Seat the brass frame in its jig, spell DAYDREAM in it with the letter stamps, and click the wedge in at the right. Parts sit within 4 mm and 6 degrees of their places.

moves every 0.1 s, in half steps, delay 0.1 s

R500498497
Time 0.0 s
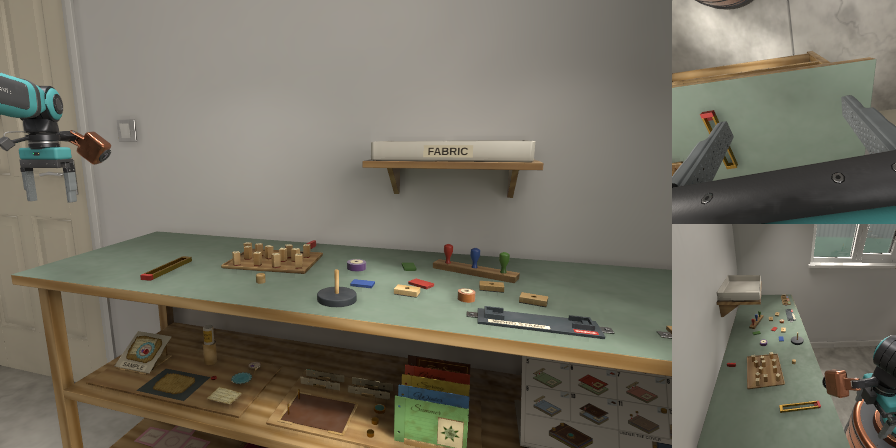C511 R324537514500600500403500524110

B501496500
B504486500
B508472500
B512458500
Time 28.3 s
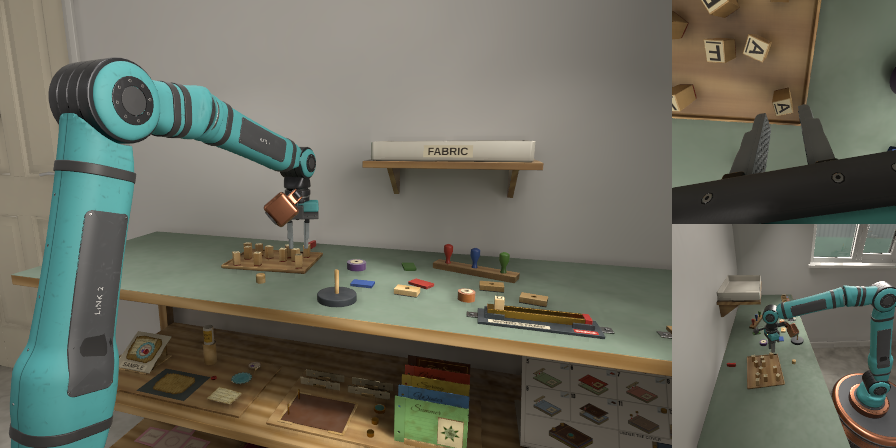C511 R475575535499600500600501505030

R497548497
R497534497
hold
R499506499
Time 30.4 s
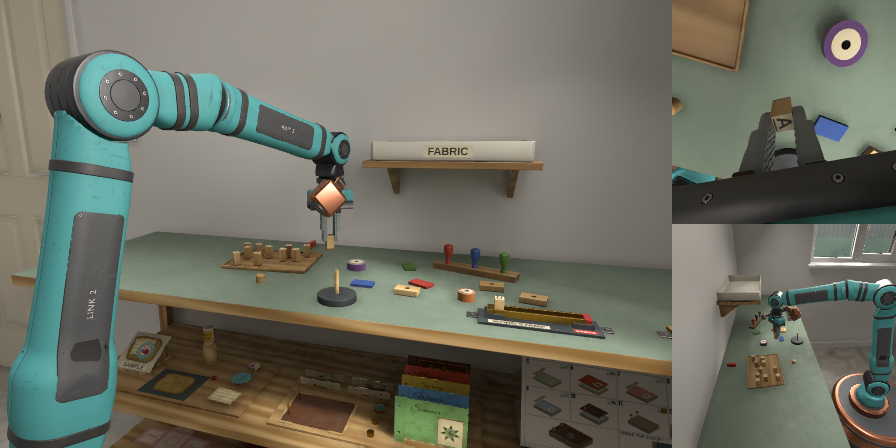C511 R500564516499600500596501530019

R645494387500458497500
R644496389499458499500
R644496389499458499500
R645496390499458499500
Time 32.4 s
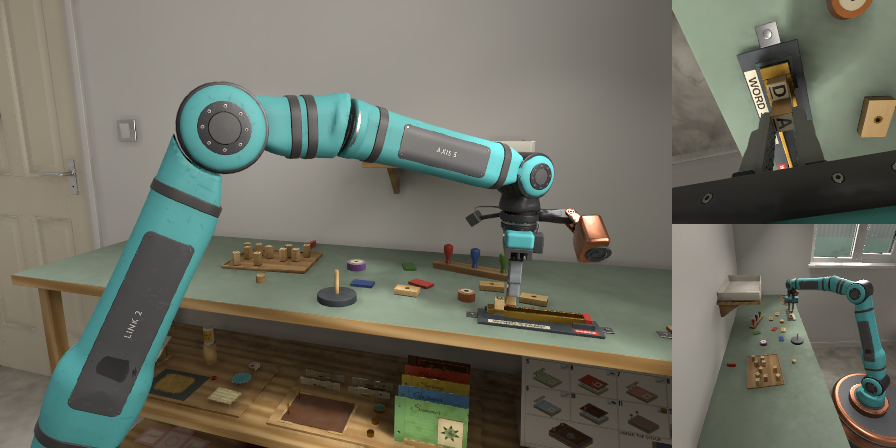C511 R588576447500600500533500594019

R499500499
hold
hold
R497500500
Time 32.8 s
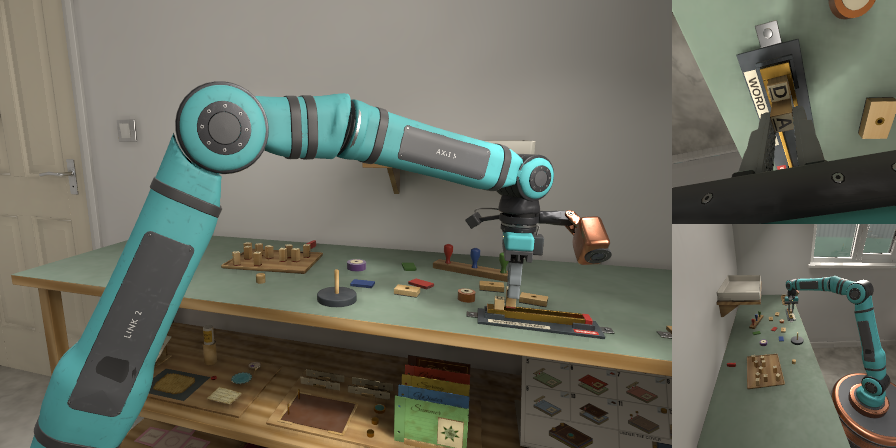C511 R588576447500600500533500595019

R497504500
R494508500
R496512499
R494516500
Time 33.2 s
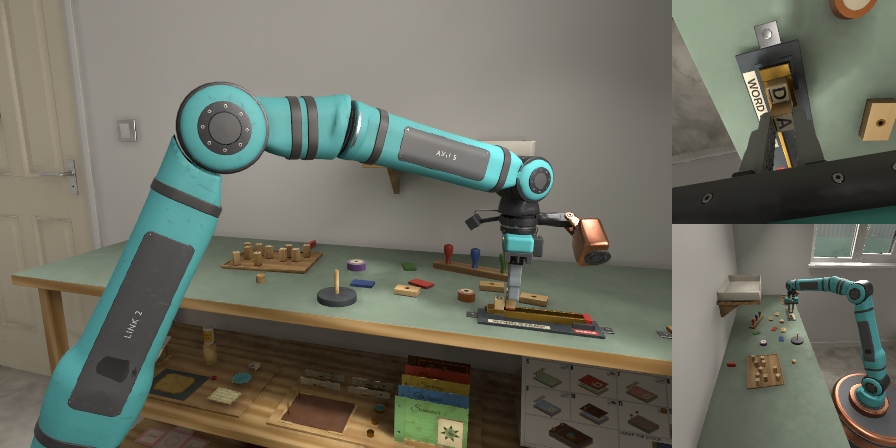C511 R588577447500600500533500594019

R496518499
R497520500
R497518500
R497514500
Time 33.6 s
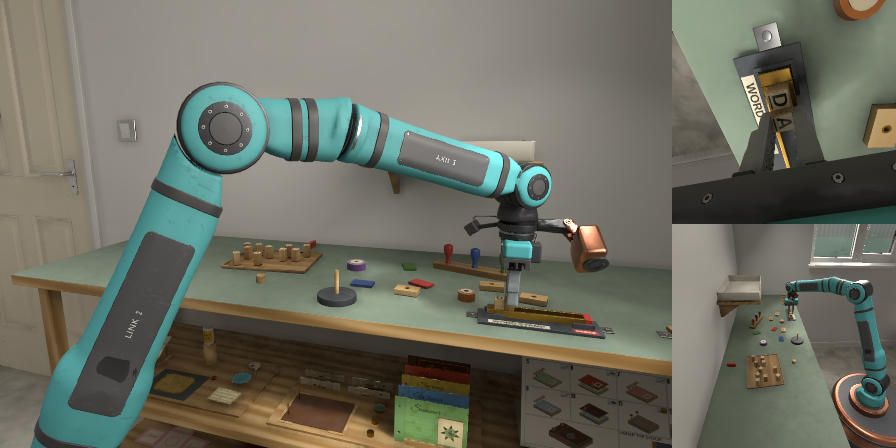C511 R587580447500600500533500594019

hold
hold
hold
R499498499500500500511
hold
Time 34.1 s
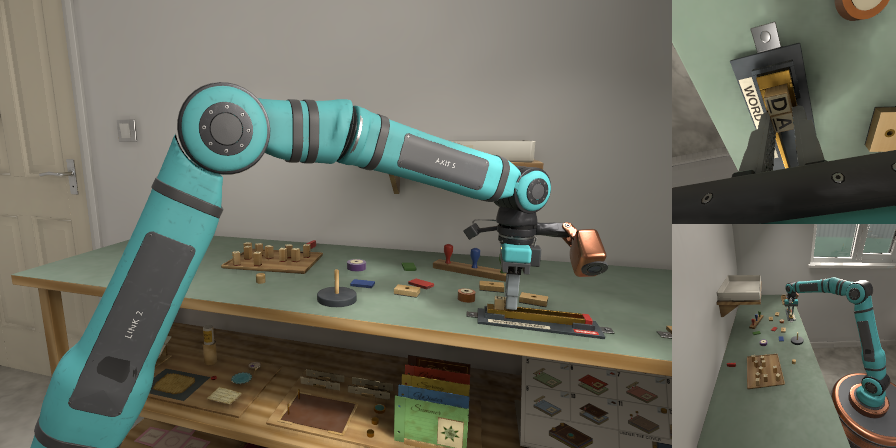C511 R587582448500600500533500594019

hold
hold
R496490499
R492462503
R482432510501494499500
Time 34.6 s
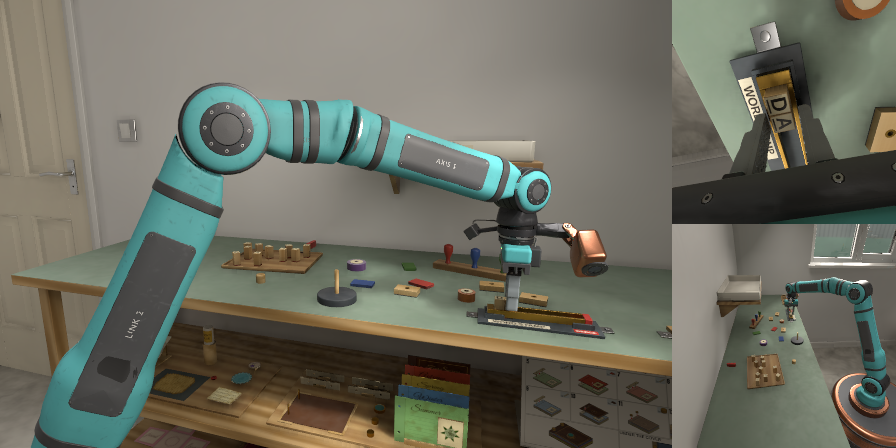C511 R587582448500600500533500594030

R449420531504482496500
R413428557506466494500
R380452579507456493500
R363474593508448491500
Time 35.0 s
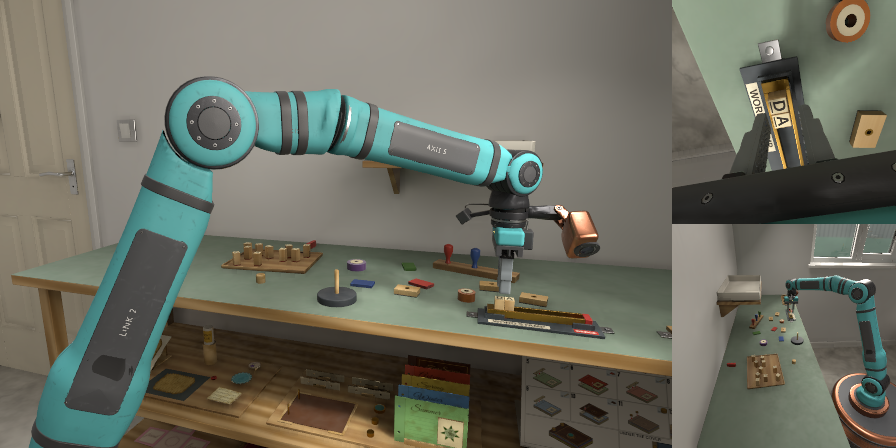C511 R582573451501600501526499596030

R356490597510446490500
R355500598510444490500
R354504600510444490500
R352506601508444489500
